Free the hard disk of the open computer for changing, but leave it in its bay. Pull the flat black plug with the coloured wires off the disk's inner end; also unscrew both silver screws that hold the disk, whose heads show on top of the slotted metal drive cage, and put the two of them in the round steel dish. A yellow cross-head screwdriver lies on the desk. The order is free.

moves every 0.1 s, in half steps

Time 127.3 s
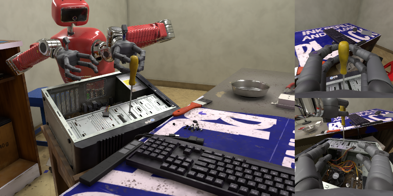C519 R438560504577531444438513423070t518457646i518543647m482543647r482457647e332568585 L486546464536527411407500463020t519517645i518482645m482483646r482517645e516531583

L497504500503482495500i502537479m502537479r502463479
Li502537478m502537478r502463478
Li502537478m502537478r502463478
Li502537479m502537479r502463479
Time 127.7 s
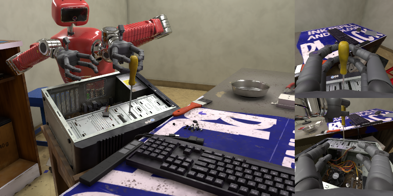C519 R438560504577531444438513423070t518457646i518543647m482543647r482457647e332568585 L486546464542527413410502457020t519517645i518482645m482483646r482517645e512525580

Li502537479m502537479r502463479
L503502502i502537478m502537478r502463478
L503496502i502537478m502537478r502463479
L504492501502502501500i502537478m502537478r502463478
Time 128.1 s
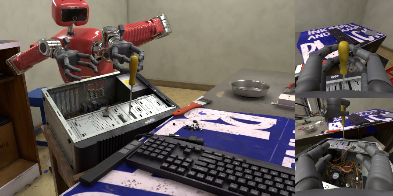C519 R438560504577531444438513423070t518457646i518543647m482543647r482457647e332568585 L486546464541528413410502457020t519517645i518482645m482483646r482517645e512525580

L504492501499512504500i502537479m502537479r502463479
L506492502497522508500i502537479m502537479r502463479
L508494503497526508500i502537478m502537478r502463478
L506494502495528507500i502537478m502537478r502463478e544590521
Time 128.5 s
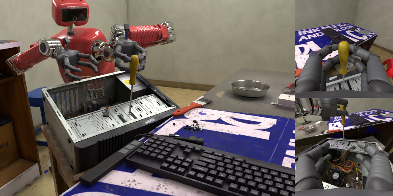C519 R438559504577531444438513423070t518457646i518543647m482543647r482457647e332567585 L487545464529528409405498469020t519517645i518482645m482483646r482517645e518533584

L505496503495528507500i502537478m502537478r502463478e538616512
L503498502497528508500i502537479m502537479r502463479
L500496500496530509500i502537479m502537479r502463479e501666478
L502494501494532508500i502537478m502537478r502463479
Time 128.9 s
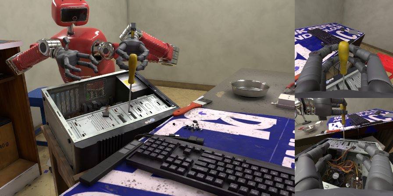C519 R438559504577531444438513423070t518457646i518543647m482543647r482457647e332567585 L486545464505526404401490493020t519517645i518482645m482483646r482517645e523560584

L509502501494532508500i502537478m502537478r502463479
L509496501494532508500i502537478m502537478r502463478
L506496502494532508500i502537478m502537478r502463478
L507500500497534508500i502537479m502537479r502463479
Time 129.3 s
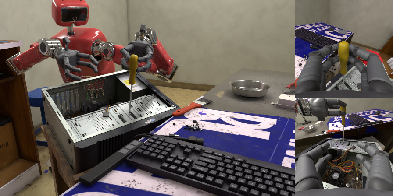C519 R438559504577531444438513423070t518457646i518543647m482543647r482457647e332567585 L487545464481523405402485516020t519517645i518482645m482483646r482517645e520579583

L507498500496540509500i502537479m502537478r502463479e490532497
L507496500493546513500i502537479m502537478r502463479e477538481
L506498499493540513500i502537478m502537478r502463479
L500498500i502537478m502537478r502463478
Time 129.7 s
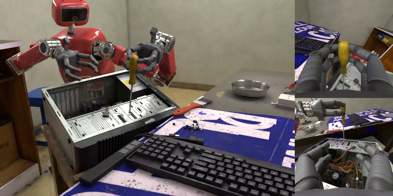C519 R438560504577531444438513423070t518457646i518543647m482543647r482457647e332567585 L488545464454517413412478543020t519517645i518482645m482483646r482517645e517585580

L499496504i502537478m502537478r502463478
Li502537479m502537478r502463479
Li502537479m502537478r502463479
Li502537478m502537478r502463479
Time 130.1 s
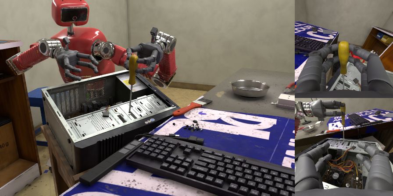C519 R438560504577531444438513423070t518457646i518543647m482543647r482457647e332567585 L487545464454517413412479543020t519517645i518482645m482483646r482517645e516586580

Li502537478m502537478r502463479
Li502537478m502537478r502463478
L500498500i502537478m502537478r502463478
L500500500i502537479m502537478r502463479
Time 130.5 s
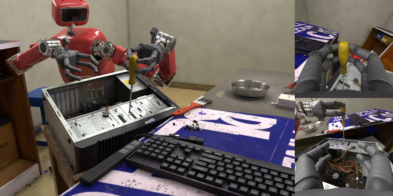C519 R438560504577531444438513423070t518457646i518543647m482543647r482457647e332567585 L487546464454517413412479543020t519517645i518482645m482483646r482517645e516586580

L500502503i502537479m502537478r502463479
L499504504498498499500i502537478m502537478r502463479
L499504504500492497500i502537478m502537478r502463479
L495504504505478493500i502537478m502537478r502463478
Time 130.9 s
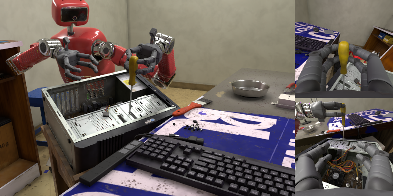C519 R438559504577531444438513423070t518457646i518543647m482543647r482457647e332567585 L487546464457517411410480539020t519517645i518482645m482484646r482517645e516587581

L493504503508460489500i502537478m502537478r502463478
L490504503508450486500i502537478m502537478r502463479e513474507
L493504503505456489500i502537478m502537478r502463479
L496504502506466492500i502537478m502537478r502463479
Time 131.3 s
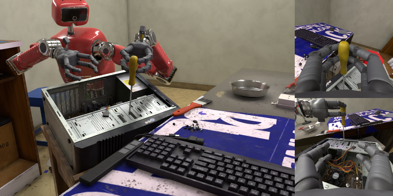C519 R438560504577531444438513423070t518457646i518543647m482543647r482457647e332567585 L487546464487523403401487510020t519517645i518482645m482483646r482517645e519582582

L496504502505474493500i502537479m502537479r502463479
L496504502505476493500i502537478m502537478r502463478
L494504501505476493500i502537478m502537478r502463479
L494504501505476493500i502537478m502537478r502463479e508446499
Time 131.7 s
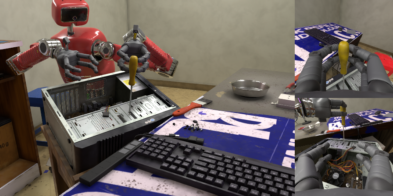C519 R438560504577531444438513423070t518457646i518543647m482543647r482457647e332568585 L487546464505526403401491492020t519517645i518482645m482483646r482517645e520574582

L497504500505476493500i502537479m502537478r502463479e501452491
L500506500503478495500i502537479m502537478r502463479
L500506500503478495500i502537478m502537478r502463479
L497504500503478495500i502537478m502537478r502463479
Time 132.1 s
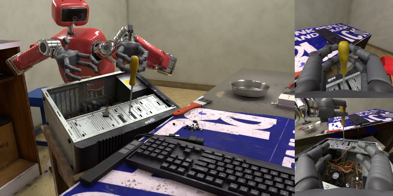C519 R438559504577531444438513423070t518457646i518543647m482543647r482457647e332568585 L487546464521527406403495477020t519517645i518482645m482484646r482517645e519570578

L493504500505480493500i502537478m502537478r502463478e458542453
L494504501505480493500i502537479m502537479r502463479
L496504499505478493500i502537479m502537479r502463479
L496506499503480495500t499474487i502537478m502537478r502463479
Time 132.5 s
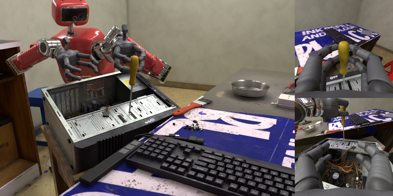C519 R438559504577531444438513423070t518457646i518543647m482543647r482457647e332567585 L487546464536528411407500463020t519517645i518482645m482484646r482517645e511576569

L496504499503482495500i502537478m502537478r502463479e475502473
L499504502502488497500i502537478m502537478r502463479
L499504502i502537478m502537478r502463478
Li502537479m502537479r502463479
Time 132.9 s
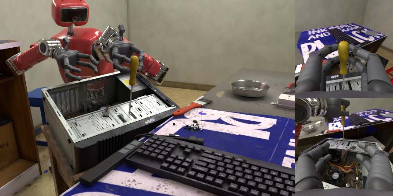C519 R438559504577531444438513423070t518457646i518543647m482543647r482457647e332568585 L486546464542527413410501457020t518517645i518482645m482484646r482517645e507577565

Li502537479m502537479r502463479
Li502537478m502537478r502463479
L500500500i502537478m502537478r502463479
L500496500i502537478m502537478r502463479
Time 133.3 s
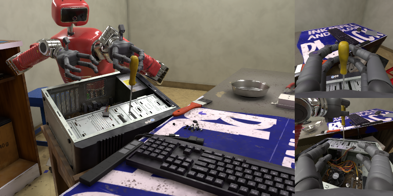C519 R438560504577531444438513423070t518457646i518543647m482543647r482457647e332568585 L486546464542528414410502457020t518517645i518482645m482484646r482517645e507577565

L500492500i502537479m502537479r502463479
L501488498500504500500i502537479m502537479r502463479
L510490493497522505500i502537478m502537478r502463479
L518496488495540511500i502537478m502537478r502463479
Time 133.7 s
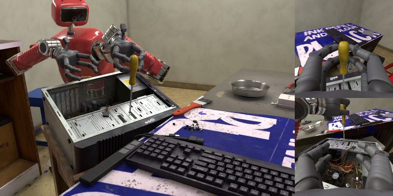C519 R438560504577531444438513423070t518457646i518543647m482543647r482457647e332568585 L487545463533528410406500465020t518517645i518482645m482483646r482517645e509576566

L521496491493546513500i502537479m502537478r502463479e583436594
L516496492493544513500i502537479m502537478r502463479e577398599
L511498491495540511500i502537478m502537478r502463479e556376590
L511500491497540510500i502537478m502537478r502463479e535386574
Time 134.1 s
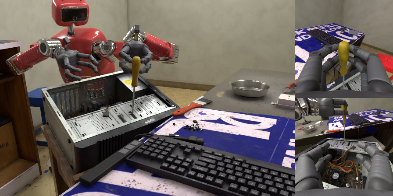C519 R438559504577531444438513423070t518457646i518543647m482543647r482457647e332567585 L489546460503526403401491495020t518517645i518482645m482483646r482517645e523558585

L515500493497536510500i502537479m502537479r502463479e517422552
L515500493496530509500i502537479m502537478r502463479e508454530
L512500494497526508500i502537479m502537478r502463479e504478518
L511496495497526508500i502537478m502537478r502463479e503498507
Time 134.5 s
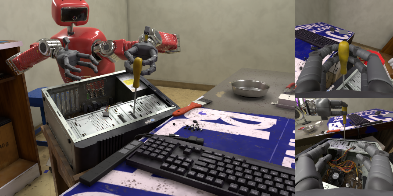C519 R438559504577531444438513423070t518457646i518543647m482543647r482457647e332567585 L491546459481523405402485516020t518517645i518482645m482483646r482517645e526547592

L511500495497524508500i502537478m502537478r502463479e501514498
L511500491497524508500i502537479m502537478r502463479e500530490
L509498494495526507500i502537479m502537478r502463479e499540484
L509498494495528507500i502537478m502537478r502463479e494536481
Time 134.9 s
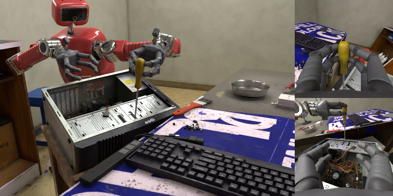C519 R438559504577531444438513423070t518457646i518543647m482543647r482457647e332567585 L493547457463519409408481533020t518517645i518482645m482483646r482517645e526552591

L503500495495526507500i502537478m502537478r502463479
L500506497498516503500i502537479m502537478r502463479
L500500503498508503500i502537479m502537478r502463479
L501502506i502537478m502537478r502463479
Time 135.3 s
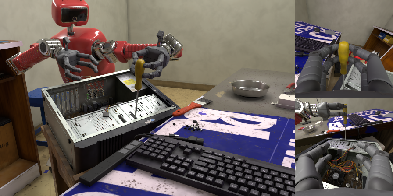C519 R438559504577531444438513423070t518457646i518543647m482543647r482457647e332568585 L493548457454517413412479543020t518517645i518482645m482483646r482517645e525556588

L500506503i502537478m502537478r502463479
Li502537479m502537478r502463479
Li502537479m502537478r502463479
Li502537478m502537478r502463479
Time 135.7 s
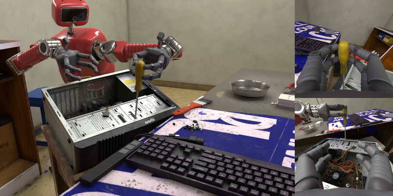C519 R438560504577531444438513423070t518457646i518543647m482543647r482457647e332568585 L493549457454517413412479543020t518517645i518482645m482483646r482517645e525555588

Li502537478m502537478r502463479
Li502537479m502537478r502463479
Li502537479m502537478r502463479
Li502537478m502537478r502463479
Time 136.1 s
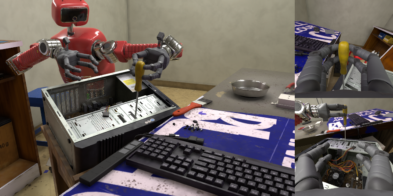C519 R438560504577531444438513423070t518457646i518543647m482543647r482457647e332568585 L493549457454517413412479543020t518517645i518482645m482483646r482517645e525555588

L500496500i502537478m502537478r502463479
L500498500i502537479m502537478r502463479
L500500500i502537479m502537478r502463479
L500500503i502537479m502537478r502463479
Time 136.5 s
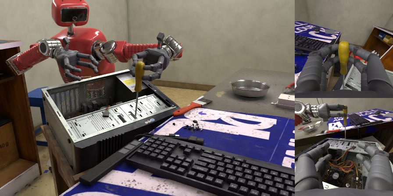C519 R438560504577531444438513423070t518457646i518543647m482543647r482457647e332568585 L493549456454517413412479543020t518517645i518482645m482483646r482517645e525556588

L499502504i502537478m502537478r502463479
L499502504i502537478m502537478r502463479
L500504503i502537478m502538478r502463479
Li502537479m502538478r502463479
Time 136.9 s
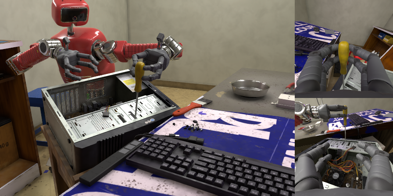C519 R438559504577531444438513423070t518457646i518543647m482543647r482457647e332568585 L493550457453516413412479543020t518517645i518482645m482483646r482517645e525555589

Li502537478m502538478r502463479
L499504502i502537478m502538478r502463479
Li502537478m502538478r502463479
Li502537478m502538478r502463479
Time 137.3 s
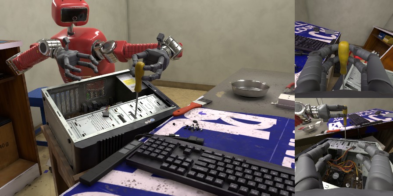C519 R438560504577531444438513423070t518457646i518543647m482543647r482457647e332568585 L493550457453516413412479543020t518517645i518482645m482483646r482517645e525555589

L499506502501498498500i502537479m502538478r502463479
L499506502502492497500i502537479m502538478r502463479
L499506502503486495500i502537478m502538478r502463479
L498506503505480493500i502537478m502537478r502463479
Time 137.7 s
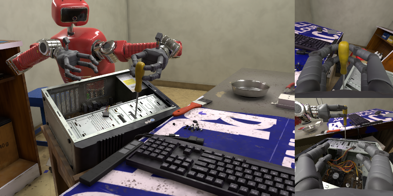C519 R438560504577531444438513423070t518457646i518543647m482543647r482457647e332568585 L493550457460518410409480537020t518517645i518482645m482483646r482517645e525553590

L498506503505476493500i502537478m502537478r502463479e502464514
L495506504505478493500i502537478m502537478r502463479
L495506504505480493500i502537478m502537478r502463479e497458508
L493506503505480493500i502537478m502537478r502463479
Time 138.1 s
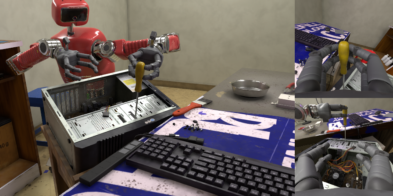C519 R438559504577531444438513423070t518457646i518543647m482543647r482457647e332568585 L493550457474521406404484522020t518517645i518482645m482483646r482517645e525546592

L493506503505478493500i502537478m502537478r502463479e497488498
L494508501505478493500i502537479m502537478r502463479
L497508500505474493500i502537479m502538478r502463479
L496506499506470492500i502537479m502538478r502463479
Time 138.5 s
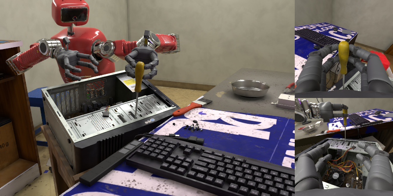C519 R438559504577531444438513423070t518457646i518543647m482543647r482457647e332568585 L492549457492524403401488506020t518517645i518482645m482483646r482517645e525547591

L493506500506468492500i502537478m502537478r502463479
L496506499506466492500i502537478m502537478r502463479
L499506502504466491500i502537479m502538478r502463479
L497506500506466492500i502537479m502538478r502463479
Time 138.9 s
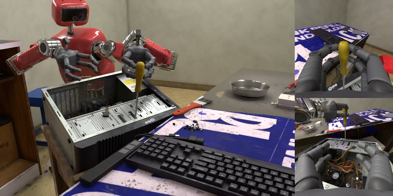C519 R438560504576531444438513423070t518457646i518543647m482543647r482457647e332568585 L492550457515526405402494483020t518517645i518482645m482484646r482517645e521566580

L496506499506466492500i502537478m502537478r502463479
L493506500506466492500i502538478m502537478r502463479
L494506501504470491500i502537478m502537478r502463479
L494506501505474493500i502537478m502537478r502463479
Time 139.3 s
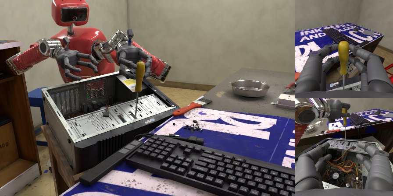C519 R438559504577531444438513423070t518457646i518543647m482543647r482457647e332567585 L492549457536527411407500463020t518517645i518482645m482484646r482517645e511576568

L496506499503482495500i502537478m502537478r502463479e476504475
Li502537478m502537478r502463479
Li502537479m502538478r502463479
Li502537479m502537478r502463479
Li502537478m502537478r502463479
L500502500i502537478m502537478r502463479
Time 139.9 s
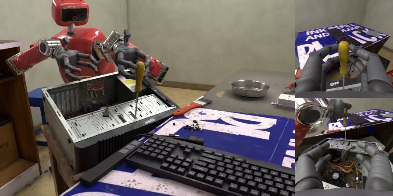C519 R438559504577531444438513423070t518457646i518543647m482543647r482457647e332567585 L492549457541527413410502457020t518517645i518482645m482483646r482517645e507576565

L501496498i502537478m502537478r502463479
L504492498499510504500i502537478m502537478r502463479
L507492500496530509500i502537478m502537478r502463479
L512492504493548513500i502537479m502538478r502463479
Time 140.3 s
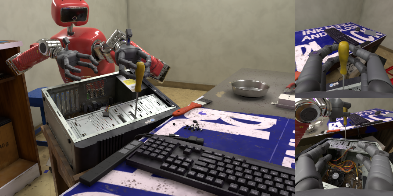C519 R438560504577531444438513423070t518457646i518543647m482543647r482457647e332567585 L492549456533528410406499465020t518517645i518482645m482483646r482517645e511575568

L511494505493552513500i502537479m502538478r502463479
L505492503495542511500i502537478m502537478r502463479
L500494503496530509500i502537478m502537478r502463479
L500496503497526508500i502537479m502538478r502463479
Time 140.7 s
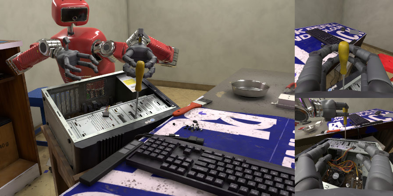C519 R438560504577531444438513423070t518457646i518543647m482543647r482457647e332567585 L492549456503526403401491494020t518517645i518482645m482483646r482517645e523559584

L503496502498524506500i502537479m502538478r502463479e514444535
L506496502498524506500i502537479m502538478r502463479
L504498501497524508500i502537479m502538478r502463479
L506498502497522508500i502537479m502538478r502463479e504478515
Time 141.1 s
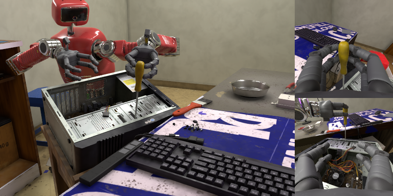C519 R438560504577531444438513423070t518457646i518543647m482543647r482457647e332567585 L492549456486524404402486511020t518517645i518482645m482483646r482517645e525549590

L505496503497522505500i502537479m502538478r502463479
L504498501497522505500i502537479m502538478r502463479
L504498501498524506500i502537479m502538478r502463479
L504496501497524508500i502537479m502538478r502463479
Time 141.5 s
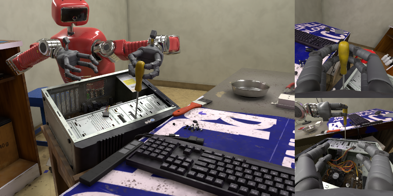C519 R438559504577531444438513423070t518457646i518543647m482543647r482457647e332567585 L493549456470521407405483526020t518517645i518482645m482483646r482517645e525549591

L503496500497526508500i502537479m502538478r502463479
L502496501495526507500i502537479m502538478r502463479
L500496500497520505500i502537479m502538478r502463479
L500498503i502537479m502538478r502463479
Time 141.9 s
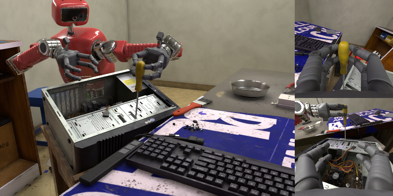C519 R438560504577531444438513423070t518457646i518543647m482543647r482457647e332567585 L493549456454517413412479542020t518517645i518482645m482483646r482517645e525555588

Li502537479m502538478r502463479
Li502537479m502538478r502463479
Li502537479m502538478r502463479
Li501537479m502538478r502463479
